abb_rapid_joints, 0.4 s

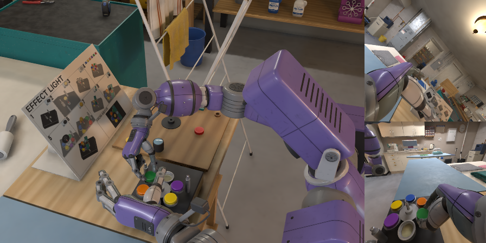R joints 121 21 -79 54 128 -80 -22, 575 -3 114, -52 23 -82, 43 90 -1, 17, tips 15 25 124, 15 69 125, 7 45 63, -10 43 56. L joints 80 47 19 126 72 -81 97, 482 253 404, 47 -88 -8, -88 -47 -4, 96, tips 15 12 123, 21 -106 124, 4 -106 125, -13 -107 122. Torso joints 327. Base. Camera 210 722 986, 26 -72 -64, -94 -33 -1
T_ROB_R: MoveAbsJ [121.2,20.9,-79.4,54.0,128.1,-79.7,-21.7], vmax, fine, tool0;
T_ROB_R: g_MoveTo 17.1;
T_ROB_R: Set_thumb [15.0,24.8,123.9];
T_ROB_R: Set_index [14.9,68.6,125.1];
T_ROB_R: Set_middle [6.6,45.1,62.9];
T_ROB_R: Set_ring [-10.2,42.9,56.0];
T_ROB_L: MoveAbsJ [79.7,47.4,18.9,126.1,72.0,-81.2,96.8], vmax, fine, tool0;
T_ROB_L: g_MoveTo 96.0;
T_ROB_L: Set_thumb [15.0,12.0,123.1];
T_ROB_L: Set_index [21.1,-105.6,124.2];
T_ROB_L: Set_middle [4.0,-106.2,125.3];
T_ROB_L: Set_ring [-12.6,-106.9,121.5];
Set_torso [326.9];
Set_base [0.0,0.0,0.0];

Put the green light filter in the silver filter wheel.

T_ROB_R: MoveAbsJ [120.5,21.2,-79.2,54.2,128.0,-79.3,-22.0], vmax, fine, tool0;
T_ROB_R: g_MoveTo 2.0;
T_ROB_R: Set_thumb [15.4,32.9,122.1];
T_ROB_R: Set_index [16.0,60.7,123.3];
T_ROB_R: Set_middle [6.7,45.2,62.9];
T_ROB_R: Set_ring [-10.2,42.1,56.7];
Set_base [0.0,0.1,0.0];
